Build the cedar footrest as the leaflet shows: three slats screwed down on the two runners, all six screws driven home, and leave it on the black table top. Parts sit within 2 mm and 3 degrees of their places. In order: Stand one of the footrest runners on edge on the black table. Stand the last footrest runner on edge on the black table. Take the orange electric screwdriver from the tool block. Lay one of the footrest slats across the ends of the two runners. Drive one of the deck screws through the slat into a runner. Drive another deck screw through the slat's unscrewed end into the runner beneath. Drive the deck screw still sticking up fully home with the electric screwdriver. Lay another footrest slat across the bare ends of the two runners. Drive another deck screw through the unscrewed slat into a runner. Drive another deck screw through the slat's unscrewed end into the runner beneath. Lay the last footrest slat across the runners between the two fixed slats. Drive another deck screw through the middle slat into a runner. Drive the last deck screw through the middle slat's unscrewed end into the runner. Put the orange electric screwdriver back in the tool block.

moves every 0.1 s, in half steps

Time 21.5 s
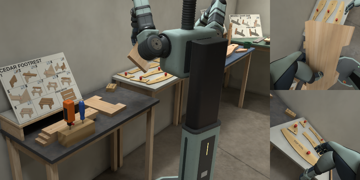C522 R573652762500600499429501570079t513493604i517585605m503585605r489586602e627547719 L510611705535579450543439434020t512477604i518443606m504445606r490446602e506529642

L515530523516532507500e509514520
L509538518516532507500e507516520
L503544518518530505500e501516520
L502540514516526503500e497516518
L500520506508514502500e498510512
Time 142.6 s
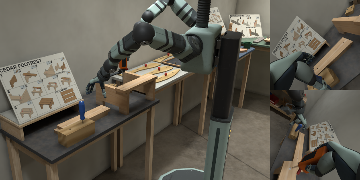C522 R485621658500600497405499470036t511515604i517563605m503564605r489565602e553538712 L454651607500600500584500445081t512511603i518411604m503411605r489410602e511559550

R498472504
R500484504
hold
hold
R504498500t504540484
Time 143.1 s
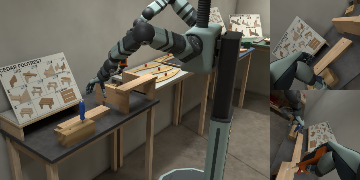C522 R484616659500600497404499470036t510515604i517563605m503564605r489565602e554536712 L454651607500600500584500445081t512511603i518411604m503411605r489410602e511559550

hold
hold
Rt504539485i500477493m500488496
hold
R504498502
R504498502
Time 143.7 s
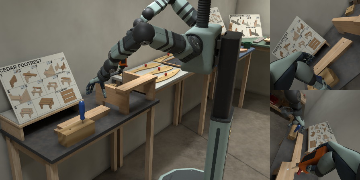C522 R484616659500600497405499470036t509515604i518562605m503564605r489565602e554537712 L454651607500600500584500445081t512511603i518411604m503411605r489410602e511559550

hold
hold
R509496520500502500500 L496510510
R519494543500506500500 L487526520500502500500
R526490571500510500500 L475544533500504500500
R533488589500512500500e538496563 L464558543500504500500
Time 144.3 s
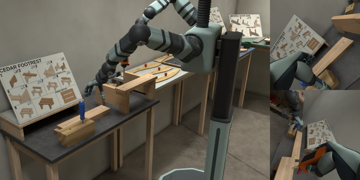C522 R487615667500600497403499475036t509515604i518562605m503564605r489565602e558535718 L450657611500600500583500444081t512511603i518411604m503411605r489410602e506561557

R537488597500514500500t503538486i499478493m501488496 L462566549500506500500
R539490597502514500500 L462568549502506502500
R539488593502514500500 L464566547502506502500
R539486593502514500500 L462568545
R537486595500514500500 L462564545500504502500
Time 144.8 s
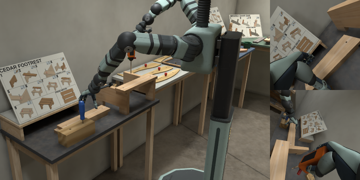C522 R495613691499600498401499487036t508515604i517562605m504564605r489565602e573534736 L440675622501600500580500440081t512511603i518411604m503411605r489410602e493575575

R537488595500514498500 L466558543500506502500
R537488597502514498500 L475546533
R537488595502514500500e558522546 L485528520500502500500
R537488593502514500500 L494512508
R537488593502514500500
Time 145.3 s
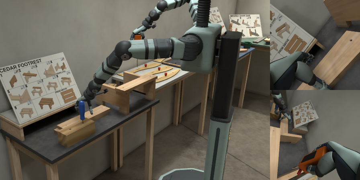C522 R505610720499600498400499501036t508515604i517562605m504564605r489565602e591539749 L433688631501600500578499438081t512511603i518411604m503411605r489410602e490587587

R537488595500514500500
R537488595500514498500
R537488593502514498500
R535486593502514500500
R535488591502514500500
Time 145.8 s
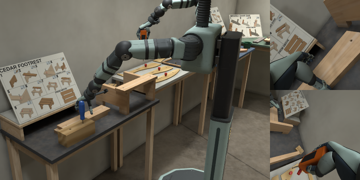C522 R515608747500600499401500514036t508515604i517562605m504564605r489565602e607546756 L433688631501600500578500438081t512511603i518411604m503411605r489410602e490587587

R533488585502514500500e529536519
R528490565502510500500e517538519
R519492543500506500500
R509494518 L502498498
R504494502502502498500
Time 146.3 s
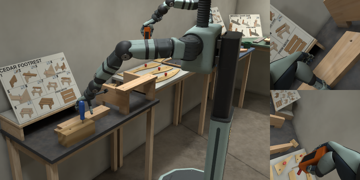C522 R521606763499600499402500522036t508515604i517562605m504564605r489565602e613554759 L433687631500600500578500438081t512511603i518411604m503411605r489410602e490587587

R502496496
hold
hold
hold
R500496496
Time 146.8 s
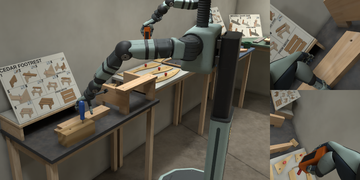C522 R521606763500600500403500523036t508515604i517562605m504564605r489565602e613553759 L433687631500600500578500438081t512511603i518411604m503411605r489410602e490587587

hold
hold
hold
hold
L502512498502502502500
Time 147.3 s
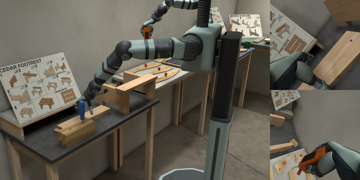C522 R520606763500600500403500523036t508515604i517562605m504564605r489565602e613553759 L433688631500600500578500437081t512511603i518411604m503411605r489410602e490587587

L500528498
R502496496 L500536496
L502536498
L502530498
L502518500
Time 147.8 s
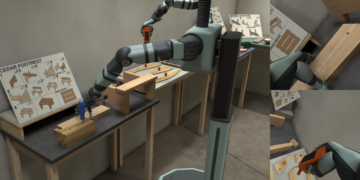C522 R520606763500600500403500523036t508515604i517562605m504564605r489565602e613553759 L432697631500600501578500437081t512511603i518411604m503411605r489410602e491595589

L502508498
hold
hold
L502498498t500498500i499506501m500502500r500502500
Lt500495501i499510501m500506500r500505500
R502496498 Lt500492501i500512501m500509500r500508500
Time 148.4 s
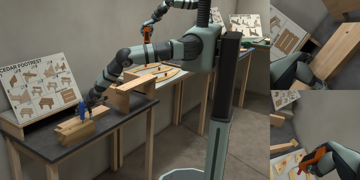C522 R520606763500600500403500523036t508515604i517562605m504564605r489565602e613553759 L432698631500600501578501437081t513508604i517417605m503413605r489413602e491596589

Lt500490501m500510500r500510500
Li500499500m500510500r500510500
Lt500496501i500503500m500499500
Lt500491502i500507501m500499500r500501500
Lt500485502i500510501m500501500
Lt500484502m500503500r501501500
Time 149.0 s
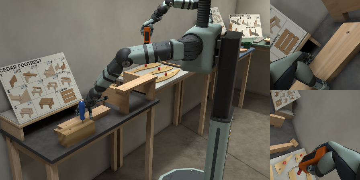C522 R520606763500600500403500523036t508515604i517562605m504564605r489565602e613553759 L433698631500600501578501437071t513504604i518421605m503420605r489420602e491596589

hold
hold
L502492498t500486501
L502482498
L502466498
L502452498e499466484
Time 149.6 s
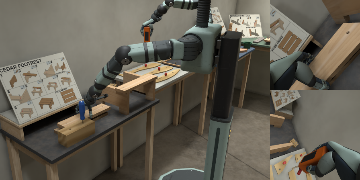C522 R520606763500600500403500523036t508515604i517562605m504564605r489565602e613553759 L433693631500600501578501437071t513503604i518421605m503420605r490420602e490593588

L502448498
L502458498
L502478498
L502492498
hold
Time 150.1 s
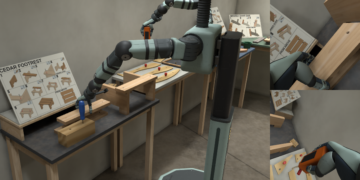C522 R520606763500600500403500523036t508515604i517562605m504564605r489565602e613553759 L433686631500600501578501437071t513503604i518421605m503420605r490420602e490587585

Rt504539485r502494499
hold
hold
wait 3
L498474500
L496448504
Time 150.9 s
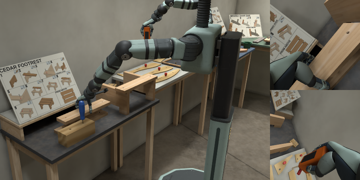C522 R520606763500600500403500523036t508515604i517562605m504564605r491565602e613553759 L432685631500600501578501437071t513503604i518421605m503420605r490420602e490585585

L492420508
L490404512
Rm500487495r500495499 L491402522500498500500
L503416532
L514436547
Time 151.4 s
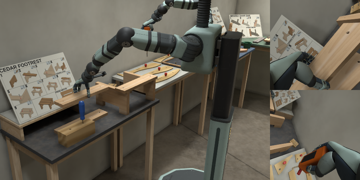C522 R520606763500600500403500523036t508515604i517562605m504564605r490566602e613553759 L430662637500600501578501438071t513503604i518421605m503420605r490420602e492569585

L524456559e501478528
L535474577
Rt504540485i500477493 L545488586t499487501m501503500r499503501
L551496594
L551498594
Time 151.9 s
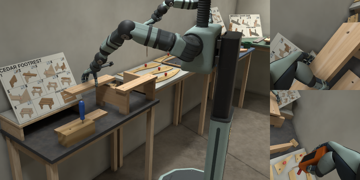C522 R520606763500600500403500523036t508515604i519562605m504564605r490566602e613553759 L440656658500600500578500438071t513503604i518421605m504420605r489420602e493564597

L553498594r500501500
L553498592
L551498594
L551498592e513518575
Rt504538485i498478493 L553498594502500500500
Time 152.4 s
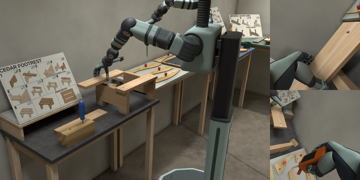C522 R520606763500600500403500523036t508515604i519562605m504564605r490566602e613553759 L454656685500600500578500438071t512503604i518421605m504420605r489419602e496566617

L549500590
L551502590
L549504584
Rt505539485 L545510574
L540518561
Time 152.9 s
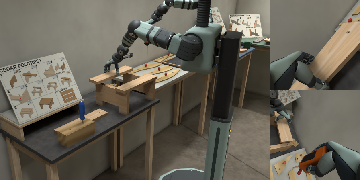C522 R520606763500600500403500523036t508515604i518562605m504564605r490566602e613553759 L466658709500600501578500438071t512503604i518421605m504420605r489419602e504572637

L529516543
L519512525
L510504508
Lt501487502i499509501
L502496496
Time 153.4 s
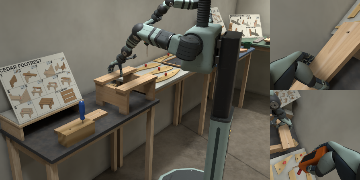C522 R520606763500600500403500523036t508515604i518562605m504564605r490566602e613553759 L471662717500600501578501438071t512503604i518421605m504420605r489419602e508576643

hold
hold
L500500496
L496504498498498500500
L496506498498498502500
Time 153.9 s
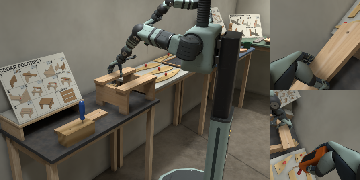C522 R520606763500600500403500523036t508515604i518562605m504564605r490566602e613553759 L470663717500600500579500438071t513503605i518420605m504420605r489420602e509577644

L498506498
L498502496
hold
L500496494500498500500
Lt500487501m499503500r501502500
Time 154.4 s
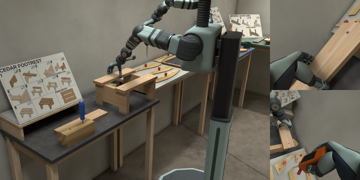C522 R520606763500600500403500523036t508515604i518562605m504564605r490566602e613553759 L469664717499600500579500439071t513503605i518420605m504420605r489420602e509579645

L502498498
L502500498
L502500496
L502500496
hold
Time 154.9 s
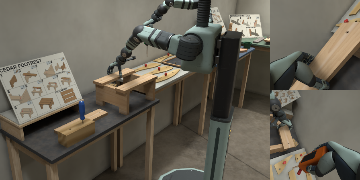C522 R520606763500600500403500523036t508515604i518562605m504564605r490566602e613553759 L469665717499600500579500439071t513503604i517420605m503420605r490420602e509579645

hold
L502496494500502500500
L504494494498504500500
hold
L502494496500502500500
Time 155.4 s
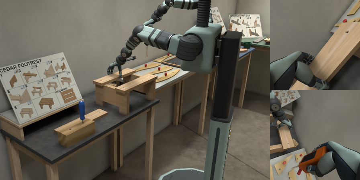C522 R520606763500600500403500523036t508515604i518562605m504564605r490566602e613553759 L470664717499600499578500438071t513503604i517420605m503420605r490420602e509579645

hold
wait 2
L500498496
L500500496
L502502496
Lt499487501i500509500r500502500
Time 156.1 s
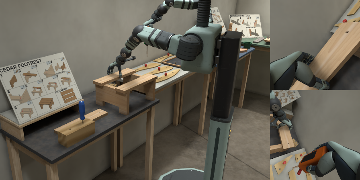C522 R520606763500600500403500523036t508515604i518562605m504564605r490566602e613553759 L469665717499600499578500437071t513503604i517420605m503420605r490420602e509579645

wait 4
L504500496
hold
L502502496t499491501i500507501m501502500
Lt500497500i500503500m500501500r500501500
Lt500501500i500499500m500499500r500499500
hold
Li500499500m500499500r500499500
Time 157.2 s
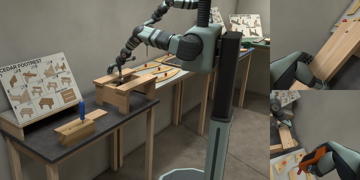C522 R520606763500600500403500523036t508515604i518562605m504564605r490566602e612553759 L470665717499600499578500437074t513505604i517419605m503418605r490419602e509579645

Lt500501500m500499500r500499500
Lt500503500i500497500m500497500r500497500
Lt500506499i500492499m500494500r500493500
Lm500493500r500492500
Rt506539485i499477493 Lt500502499
Li500499500r500498500
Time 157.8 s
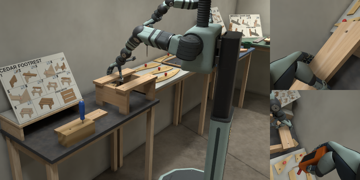C522 R520606763500600500403500523036t509515604i518562605m504564605r490566602e613553759 L470665717499600499578500437081t513511603i517411604m503411605r489410602e509579645

hold
hold
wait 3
L502496496
L502490496
L502482496
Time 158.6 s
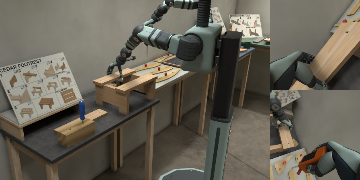C522 R520606763500600500403500523036t509515604i518562605m504564605r490566602e613553759 L470664717499600499578500437081t512511603i517410604m503410605r489410602e509579645

L502468496
L502454496
L502454496
L502460496
L502476496
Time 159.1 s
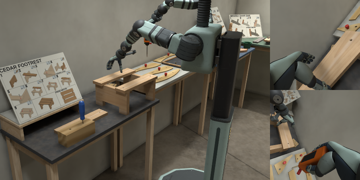C522 R520606763500600500403500523036t509515604i518562605m504564605r490566602e613553759 L470655716499600499578500437081t512511603i517410604m503410605r489410602e509572643

hold
hold
hold
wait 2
L502498494
hold
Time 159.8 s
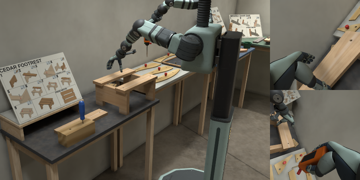C522 R520606763500600500403500523036t509515604i518562605m504564605r490566602e613553759 L470654716499600499578500437081t512511603i517410604m503410605r489410602e509571643

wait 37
Rt504539485m500487496r501495500
hold
hold
hold
hold
R482494491 L499498476
R460494487500498502500 L496498454502498500500
R433494480 L489498426e464480443
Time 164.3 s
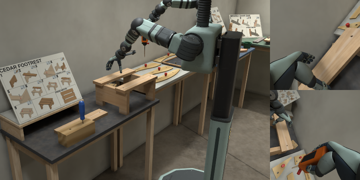C522 R514606762500600499402500522036t509515604i518562605m504564605r491566602e609550758 L469654710499600500578500438081t512511603i517410604m503410605r489410602e507569639

R413496475500498500500 L485496403500498500500
R407504473500498500500 L486496395500496500500
R413512477500498502500 L488496396
R425528481500498504500 L489496400500498498500
R434542486498498504500 L491496400500498498500
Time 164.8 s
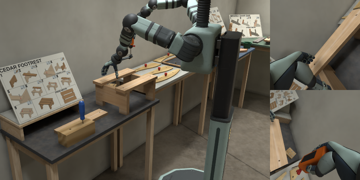C522 R492610756500600499402500520036t509515604i518562605m504564605r491566602e586546752 L465653685499600500580501440081t512511603i517410604m503410605r489410602e498560617

R440558486498498502500 L490498396e483488413
R444570486500498502500 L488496396500496500500e487494409
R446578486502498502500 L486496395
R450582486500498502500 L486498395
R452580488500498502500 L488496398500498500500
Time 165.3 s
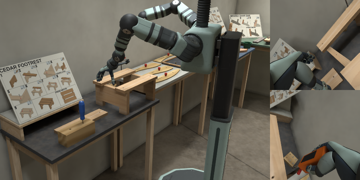C522 R475633753499600497402499517036t509515604i518562605m504564605r491566602e568556750 L461653654500600500581501442081t512511603i517410604m503410605r489410602e496557592

R452580490500498502500 L490496396500496500500
R452580490500498502500 L488498396498496500500
R456576490500498502500 L488498398
R466556493 L488498398500498498500e527514411
R480534495 L490496398500496498500e533520411
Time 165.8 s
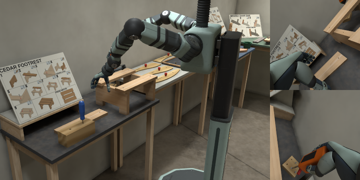C522 R462653750498600497401499515036t509515604i518562605m504564605r491566602e553572743 L457652626500600500583500444081t512511603i517410604m503410605r489410602e502558566

R494512498 L491496400500496500500
L491496406
R504494502500500502500 L493496426500498500500
L496496452
L499498478
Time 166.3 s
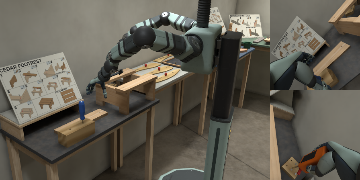C522 R462654750498600497401498515036t509515604i518562605m504564605r491566602e551574742 L454652607500600501584500445081t512511603i517410604m503410605r489410602e512562548

hold
R504498502
hold
hold
hold
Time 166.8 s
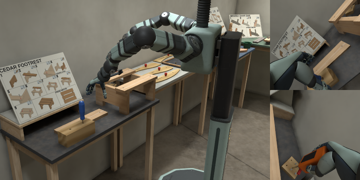C522 R462654750498600497401498515036t509515604i518562605m504564605r491566602e552574743 L454652607500600501584500446081t512511603i517410604m503410605r489410602e512563548

R504494500 L502496502
hold
hold
hold
hold
hold
hold
hold
hold
R504496500
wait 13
R504498502
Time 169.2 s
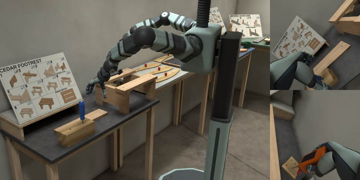C522 R462654750498600497401498515036t509515604i518562605m504564605r491566602e552574743 L454652607500600501584500446081t512511603i517410604m503410605r489410602e512562548

R506500504
R506502504
R506502504t505539485r500494499
R504500504
hold
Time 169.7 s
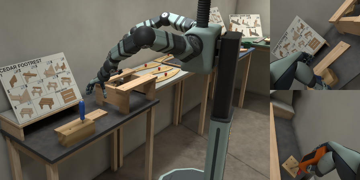C522 R462655751498600497401498515036t509515604i518562605m504564605r490566602e552575743 L454652607500600501584500446081t512511603i517410604m503410605r489410602e512562548

R504498498
R504502498
R504504500
R504508500
R504508500
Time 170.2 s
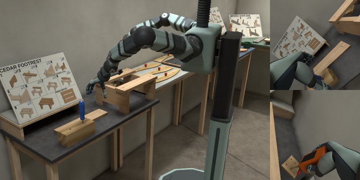C522 R462656751497600497401498515036t509515604i518562605m504564605r490565602e552575743 L454652607500600501584500446081t512511603i517410604m503410605r489410602e512562548

R504510500
L502498502
hold
R506500500
R506490500
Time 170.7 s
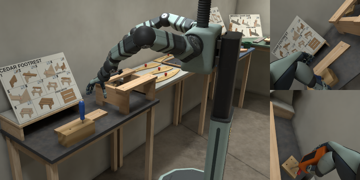C522 R462656751497600497401498515036t509515604i518562605m504564605r490565602e551576743 L454652607500600501584500446081t512511603i517410604m503410605r489410602e512562548

R504474500e504492502
R504456500e506486504
R504450500e504480500
R504456500
R504466498
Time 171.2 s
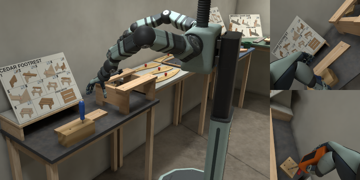C522 R462648751497600497401498515036t509515604i518562605m504564605r490565602e553571744 L454652607500600501584500446081t512511603i517410604m503410605r489410602e512562548

R504478498
hold
hold
hold
R504496500
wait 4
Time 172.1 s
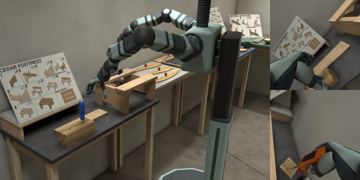C522 R462645751498600497401498515036t509515604i518562605m504564605r490565602e554569744 L454652607500600501584500446081t512511603i517410604m503410605r489410602e512562548

hold
hold
hold
hold
hold
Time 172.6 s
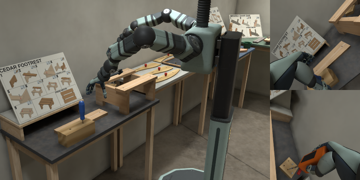C522 R462645751498600497401498515036t509515604i518562605m504564605r490565602e554569744 L454652607500600501584500446081t512511603i517410604m503410605r489410602e512562548

hold
hold
hold
hold
hold
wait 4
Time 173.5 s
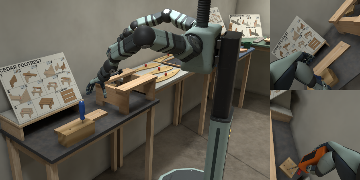C522 R462645751498600497401498515036t509515604i518562605m504564605r490565602e554569744 L454652607500600501584500446081t512511603i517410604m503410605r489410602e512562548

hold
hold
hold
hold
hold
hold
